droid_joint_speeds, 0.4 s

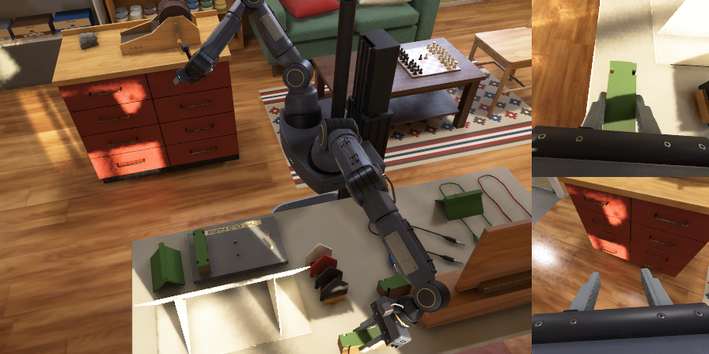R joints 30 28 43 106 86 -80 115, 506 -374 209, 33 -69 -64, -90 -43 0, 56. L joints 77 55 -34 36 71 86 70, 240 804 68, 68 -7 -73, -10 -100 0, 36. Torso joints 484. Base. Camera 569 1213 1148, -17 -69 -70, -96 28 -4

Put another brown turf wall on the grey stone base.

[0.00, 0.00, 0.00, 0.00, 0.00, 0.00, 0.00, 0.49, -0.09, -0.15, -0.12, 0.18, 0.06, 0.04, -0.02, 0.77, 0.001, 0.000, 0.000, 0.000]
